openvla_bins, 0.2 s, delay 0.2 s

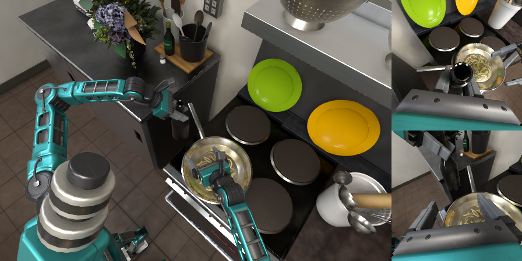R 23 92 812, -37 -44 81, 91 -32 24, 94. L -45 -62 844, 70 32 64, 6 86 -50, 30. Camera 930, 5 -50 -86

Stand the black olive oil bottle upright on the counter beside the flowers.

131 133 121 128 128 128 254 106 105 146 129 115 105 0
